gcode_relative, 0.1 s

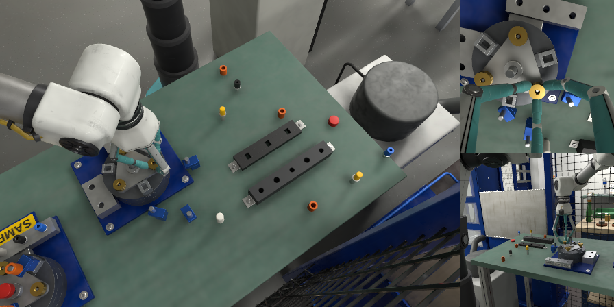R 310 -453 86, 0 0 -100, 68 73 0, 20, tips 0 -17 199, 14 8 199, -15 8 199. Base. Camera 593 -598 742, -21 35 -91, 86 51 -1

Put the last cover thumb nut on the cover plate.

G91 G1 X0.2 Y0.1 Z1.1 A0.0 B0.0 C0.0 S7.6
M100 (thumb) 0.0 -3.1 1.0
M100 (index) 5.2 1.0 1.0
M100 (middle) -5.0 2.0 1.0
